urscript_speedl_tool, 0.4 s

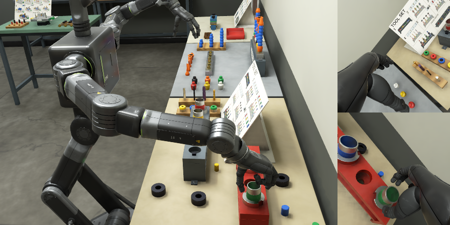R 201 677 817, 0 100 0, 98 0 20, 59, tips 15 10 124, 23 84 125, 6 83 125, -10 40 66, -22 39 60. L 49 490 1756, 0 100 0, -88 0 47, 96, tips 15 12 123, 21 -106 124, 4 -106 125, -13 -107 122, -28 -104 102. Base. Camera 832, -3 46 89, 100 7 0

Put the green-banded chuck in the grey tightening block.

speedl(in_tool([0.000, -0.003, 0.032, 0.01, 0.00, 0.00]), a=5) # right
rq_move(138) # right
set_thumb([0.000, 0.012, 0.000]) # right
set_index([0.000, -0.016, 0.000]) # right
set_middle([0.000, -0.016, 0.000]) # right
set_ring([0.000, 0.000, 0.000]) # right
set_little([0.000, 0.000, 0.000]) # right
speedl(in_tool([0.000, 0.000, 0.000, 0.00, 0.00, 0.00]), a=5) # left
rq_move(0) # left
set_thumb([0.000, 0.000, 0.000]) # left
set_index([0.000, 0.000, 0.000]) # left
set_middle([0.000, 0.000, 0.000]) # left
set_ring([0.000, 0.000, 0.000]) # left
set_little([0.000, 0.000, 0.000]) # left
set_base([0.000, 0.000, 0.000])
